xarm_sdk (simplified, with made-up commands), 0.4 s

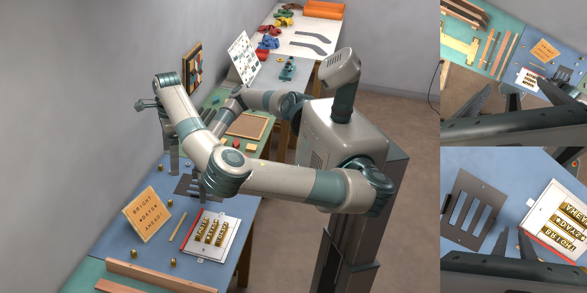R 389 -417 67, 0 1 -100, 13 99 1, 26. L 569 -103 544, 0 0 -100, 0 -100 0, 128. Base. Camera 729 989 1359, -23 -79 -57, -96 26 3
right.set_servo_cartesian([389.4, -416.5, 67.2, 179.5, -0.2, 172.4])
right.set_gripper_position(174)
left.set_servo_cartesian([569.1, -102.9, 543.9, -179.9, 0.1, 0.0])
left.set_gripper_position(850)
base.move(0.0, 0.0, 0.0)

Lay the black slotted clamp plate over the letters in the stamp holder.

right.set_servo_cartesian([392.2, -494.3, 55.9, 179.7, -0.1, 151.7])
base.move(0.0, -0.1, 0.0)
